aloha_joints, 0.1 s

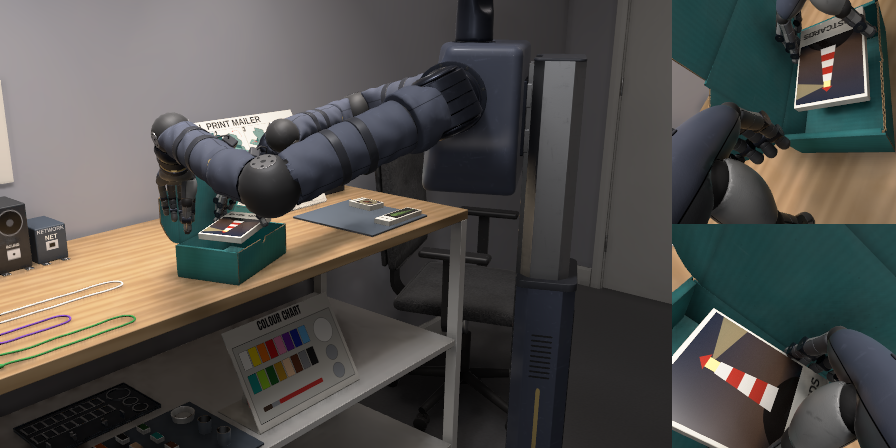R joints 73 22 -88 100 37 -83 85, 560 -26 962, 0 0 -100, 100 -8 0, 96, tips 15 -12 123, 21 105 125, 4 104 125, -13 104 122, -28 97 106. L joints 63 46 -60 90 87 -66 -28, 580 180 1012, 0 0 -100, -46 89 0, 62, tips 15 -9 124, 21 -85 125, 4 -85 125, -12 -86 122, -28 -88 109. Torso joints 767. Base. Camera -120 1450 1418, 28 -92 -28, -96 -29 -1
[1.092, 0.803, -1.043, 1.568, 1.524, -1.151, -0.484, 0.64, 0.015, -0.009, 0.124, 0.021, -0.085, 0.125, 0.004, -0.085, 0.125, -0.012, -0.086, 0.122, -0.028, -0.088, 0.109, 1.267, 0.389, -1.540, 1.738, 0.641, -1.454, 1.477, 1.00, 0.015, -0.012, 0.123, 0.021, 0.105, 0.125, 0.004, 0.104, 0.125, -0.013, 0.104, 0.122, -0.028, 0.097, 0.106, 0.767, 0.000, 0.000, 0.000]

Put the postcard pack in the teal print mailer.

[1.092, 0.802, -1.043, 1.568, 1.524, -1.152, -0.484, 0.65, 0.015, -0.009, 0.124, 0.021, -0.085, 0.125, 0.004, -0.086, 0.125, -0.012, -0.085, 0.122, -0.028, -0.090, 0.109, 1.233, 0.378, -1.553, 1.688, 0.607, -1.408, 1.472, 0.91, 0.015, 0.016, 0.128, 0.021, 0.089, 0.129, 0.004, 0.099, 0.126, -0.013, 0.099, 0.123, -0.028, 0.099, 0.106, 0.767, 0.000, 0.000, 0.000]
